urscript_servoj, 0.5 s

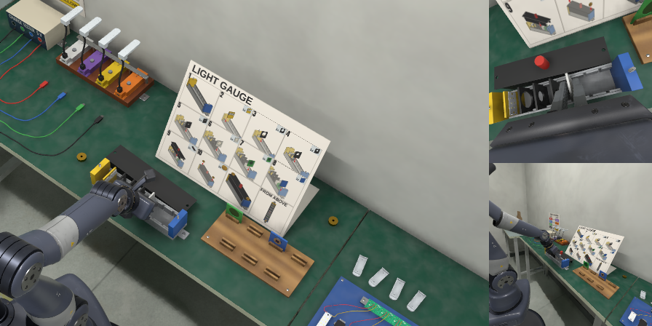R joints -30 -5 121 -10 28 15, 380 165 53, 56 23 -80, 38 -92 0, 13. Torso joints 309. Base. Camera -32 -671 1536, 38 45 -81, 84 -54 9
servoj([-0.5243, -0.0944, 2.1132, -0.1720, 0.4854, 0.2580])
rq_move(224)
set_torso([0.309])
set_base([0.000, 0.000, 0.0000])

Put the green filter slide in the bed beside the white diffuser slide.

servoj([-0.5426, -0.1427, 2.0270, -0.2095, 0.6306, 0.3318])
